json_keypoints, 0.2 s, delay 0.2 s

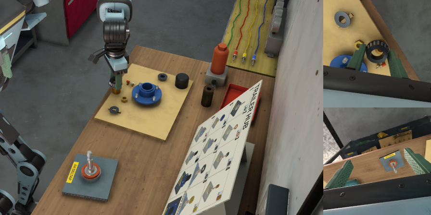R 285 -155 331, 0 0 -100, 0 100 0, 110. L 413 262 74, 0 0 -100, -71 70 0, 47. Base. Camera 889 -693 992, -21 68 -70, 93 36 7
{"right": {"points": [284.9, -154.9, 451.0, 285.0, -220.0, 331.0, 285.0, -90.0, 330.9]}, "left": {"points": [412.8, 261.6, 194.4, 389.2, 284.9, 74.3, 437.0, 238.2, 74.4]}, "base": [0.0, 0.0, 0.000]}

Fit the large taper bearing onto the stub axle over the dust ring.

{"right": {"points": [285.3, -155.7, 450.7, 285.3, -220.7, 330.7, 285.4, -90.7, 330.7]}, "left": {"points": [438.1, 169.6, 225.4, 416.7, 190.9, 105.4, 459.9, 148.6, 105.4]}, "base": [0.0, 0.1, 0.000]}
